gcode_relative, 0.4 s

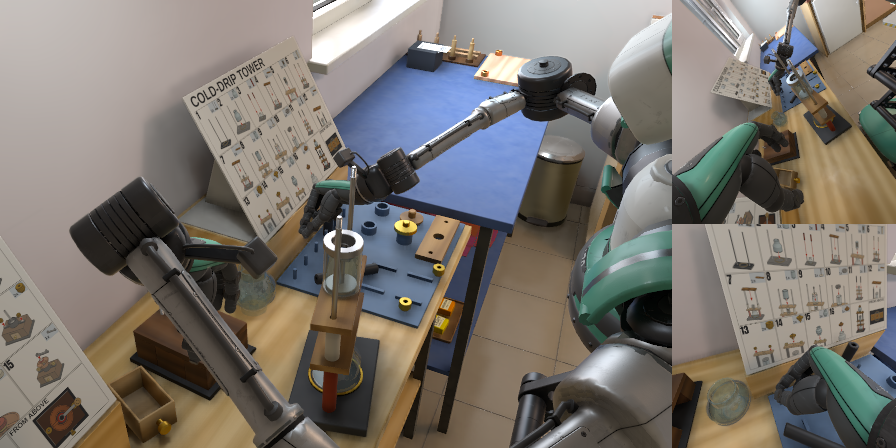R 590 -158 921, 36 44 -82, 77 -64 -1, 0, tips 15 41 124, 17 52 126, 6 44 71, -10 40 63, -21 39 57. L 490 298 1100, 0 0 -100, -21 98 0, 66, tips 15 -6 124, 24 -86 125, 6 -87 126, -10 -40 66, -21 -39 60. Base. Camera 186 704 1565, 31 -78 -55, -92 -40 4

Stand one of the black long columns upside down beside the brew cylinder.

T1 G91 G1 X-2.9 Y-0.7 Z-6.3 A-4.8 B5.1 C0.3 S21.4
T1 M100 (thumb) -0.5 -25.5 1.4
T1 M100 (index) -3.2 26.0 0.7
T1 M100 (middle) 0.0 0.0 4.6
T1 M100 (ring) 0.1 -0.2 1.1
T1 M100 (little) -0.6 0.5 2.1
